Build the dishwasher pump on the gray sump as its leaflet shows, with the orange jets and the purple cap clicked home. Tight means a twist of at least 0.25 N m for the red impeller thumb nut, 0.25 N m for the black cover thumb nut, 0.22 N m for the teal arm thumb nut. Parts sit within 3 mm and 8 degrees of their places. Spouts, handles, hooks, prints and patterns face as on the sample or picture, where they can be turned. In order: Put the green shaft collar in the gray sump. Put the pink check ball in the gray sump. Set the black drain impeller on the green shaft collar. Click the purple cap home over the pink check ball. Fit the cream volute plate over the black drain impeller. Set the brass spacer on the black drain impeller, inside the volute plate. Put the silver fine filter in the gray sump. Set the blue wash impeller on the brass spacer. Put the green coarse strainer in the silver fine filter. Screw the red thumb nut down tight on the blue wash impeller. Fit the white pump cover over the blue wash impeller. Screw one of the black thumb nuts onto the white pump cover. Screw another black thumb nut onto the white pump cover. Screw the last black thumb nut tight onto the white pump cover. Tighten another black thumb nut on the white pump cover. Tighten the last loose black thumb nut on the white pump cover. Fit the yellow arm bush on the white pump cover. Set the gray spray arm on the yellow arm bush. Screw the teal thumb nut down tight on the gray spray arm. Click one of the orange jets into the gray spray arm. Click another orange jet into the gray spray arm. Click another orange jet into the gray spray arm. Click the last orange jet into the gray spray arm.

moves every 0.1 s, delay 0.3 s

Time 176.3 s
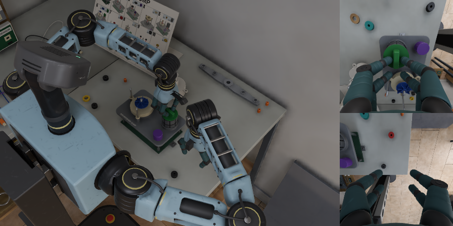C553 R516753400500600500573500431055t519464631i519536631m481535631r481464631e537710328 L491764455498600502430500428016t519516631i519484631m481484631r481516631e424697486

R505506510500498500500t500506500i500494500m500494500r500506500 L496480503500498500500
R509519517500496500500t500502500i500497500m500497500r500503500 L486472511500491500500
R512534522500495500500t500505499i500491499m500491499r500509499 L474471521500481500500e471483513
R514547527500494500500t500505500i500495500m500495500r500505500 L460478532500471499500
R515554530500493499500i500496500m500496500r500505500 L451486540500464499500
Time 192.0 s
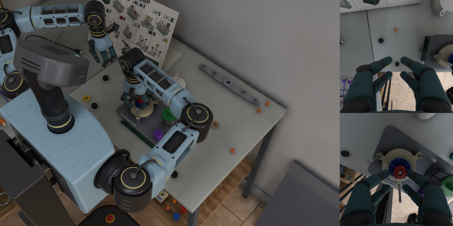C553 R464767462500600501597500477031t519479631i519526632m481521631r481479631e513716403 L432753506500600500573500431016t519516631i519484631m481484631r481516631e356700492

R510500511
R509500516t500502500
R506500517t500505499
R499500513
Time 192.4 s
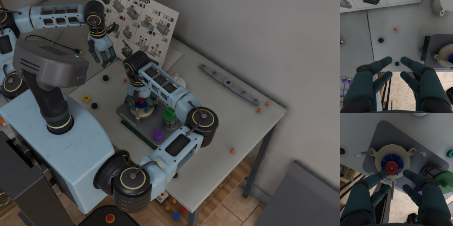C553 R469767461500600500597500477031t518474631i519521631m481521631r481479631e516716400 L432753505500600500573500431016t519516631i519484631m481484631r481516631e356700492

R494500507t500508499
Rt500507499
R495499499
hold
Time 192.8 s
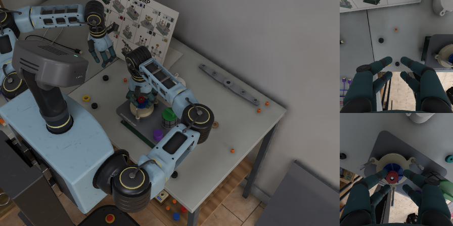C553 R469767466500600500597500477028t518478631i519521631m481521631r481479631e513715403 L432754506500600500573500431016t519516631i519484631m481484631r481516631e357700492

hold
Rt500498500
R499500499t500497500
R494499500
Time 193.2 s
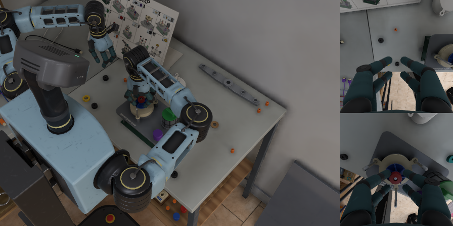C553 R468767466500600500597500477024t518482631i519521631m481521631r481479631e512715403 L432753506500600500573500431016t519516631i519484631m481484631r481516631e356700492

R488499500
R489499494
R493500487
R494500482e506505495
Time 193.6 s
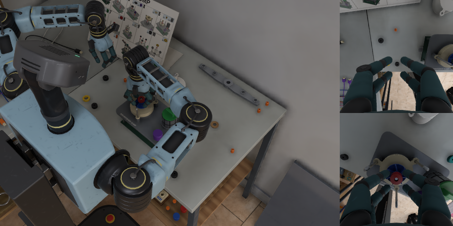C553 R467767467500600500597500477026t518479631i519521631m481521631r481479631e511715404 L432753506500600500573500431016t519516631i519484631m481484631r481516631e356700492

R495500479e507507494
R505499481i500495498
R517499486i500493498
R519499497i500496499
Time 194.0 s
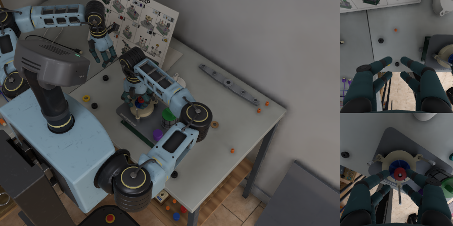C553 R465767463500600501597500476031t518479631i519526632m481521631r481479631e512716403 L432754506500600500573500431016t519516631i519484631m481484631r481516631e356700492

R514500507i500499500
R509500514
R507500518t501503500
R496501517i500501500
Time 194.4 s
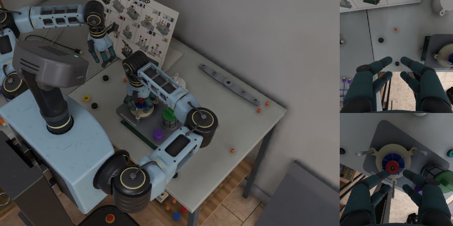C553 R469767461500600500597500477029t518476631i519521630m481521631r481479631e516717400 L432753505500600500573500431016t519516631i519484631m481484631r481516631e356700492

R485501512t501507499
R482500500t501506499
R487499489t500501499
R491498482t500499500
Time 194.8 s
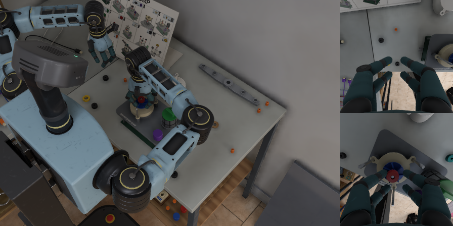C553 R469767466500600500597500477029t519476631i519521631m481521631r481479631e513716402 L432754506500600500573500431016t519516631i519484631m481484631r481516631e357700492

R493499480i500498500
R505499482i500495500
R517499486
R519500497
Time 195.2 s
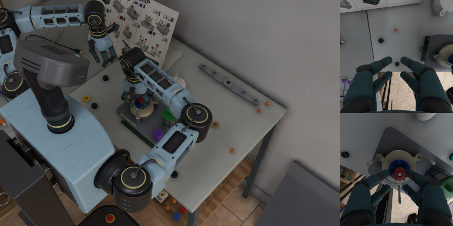C553 R465767463500600501597500476031t519479631i519526631m481521631r481479631e513716403 L432753506500600500573500431016t519516631i519484631m481484631r481516631e356700492

R513500507i500499500
R509500514
R507500518t500503500
R497500517i500501500
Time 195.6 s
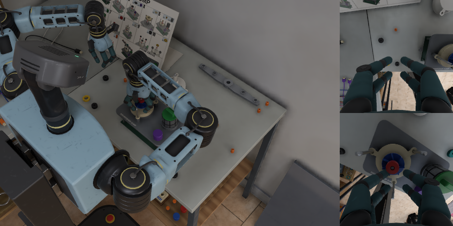C553 R469767461500600500597500477029t519476631i519521631m481521631r481479631e516716400 L432753505500600500573500431016t519516631i519484631m481484631r481516631e356700492

R485500512t500507499
R483500500t500506499
R486499489t500502499
R490499482t500499500
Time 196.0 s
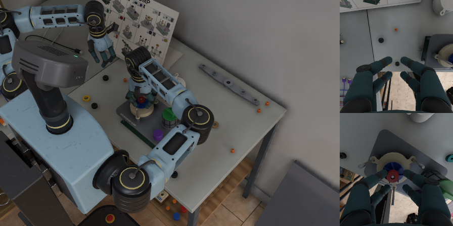C553 R468767466500600500597500477028t519478631i519522631m481521631r481479631e512716403 L432754506500600500573500431016t519516631i519484631m481484631r481516631e357700492

R493499480
R505499482i500495499
R518499486i500493498
R519500497i500495499
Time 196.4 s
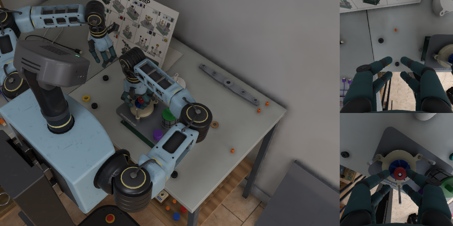C553 R465767463500600501597500476031t519479631i519527632m481521631r481479631e513716403 L432753506500600500573500431016t519516631i519484631m481484631r481516631e356700492

R514500507i500499500
R509500514
R507500518
R496500517t501505499i500501500
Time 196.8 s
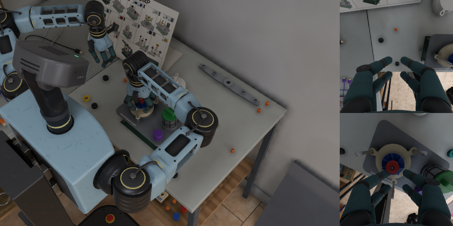C553 R469767461500600500597500477029t518476632i519521631m481521631r481479631e516716400 L432753505500600500573500431016t519516631i519484631m481484631r481516631e356700492

R485500512t501507499
R482500500t501507499
R486499489t500502500
R491499482t500499500
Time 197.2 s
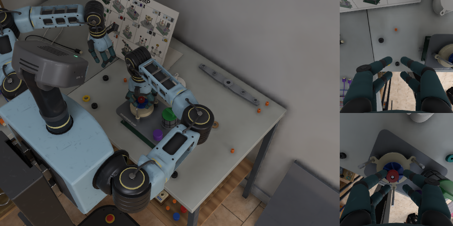C553 R468767466500600500597500477028t519478631i519522631m481521631r481479631e512716403 L432754506500600500573500431016t519516631i519484631m481484631r481516631e357700492

R493499480
R505499482i500495499
R517499486i500494499
R520500497
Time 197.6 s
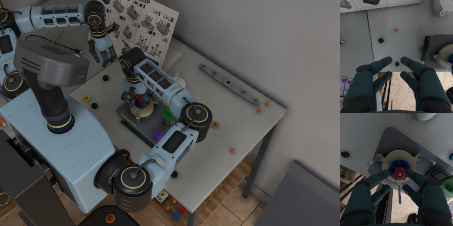C553 R465767463500600501597500476031t519479631i519526632m481521631r481479631e513716403 L432753506500600500573500431016t519516631i519484631m481484631r481516631e356700492

R514500507i500499500
R509500514
R507500518
R496500517t500505499
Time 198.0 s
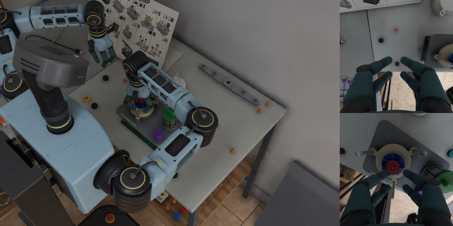C553 R469767461500600500597500477030t519475632i519521631m481521631r481479631e516716400 L432753505500600500573500431016t519516631i519484631m481484631r481516631e356700492

R485500512t500507499
R482500500t500507499
R486499489t500502500
R491499482t500499500
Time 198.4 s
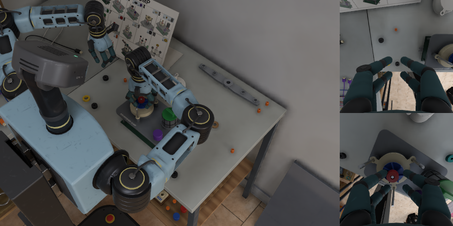C553 R468767466500600500597500477027t518478631i519521631m481521631r481479631e512715403 L432754506500600500573500431016t519516631i519484631m481484631r481516631e357700492

R492499480
R499500483i500495499
R506500488t500499500i500494499
R509500493i500494499
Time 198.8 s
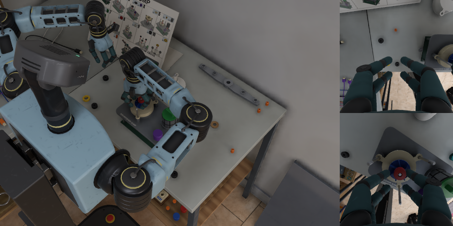C553 R465767463500600501597500476031t518479631i519526632m481521631r481479631e513715403 L432753506500600500573500431016t519516631i519484631m481484631r481516631e356700492

Ri500498499
Ri500501500
Ri500501500
hold
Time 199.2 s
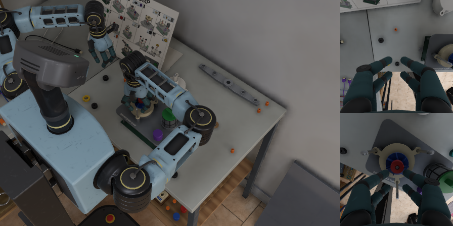C553 R466767460500600501597500477026t518478631i519520631m481521631r481479631e515716401 L432753506500600500573500431016t519516631i519484631m481484631r481516631e356700492

hold
R506499497
R512499497
R511499502
R506499509
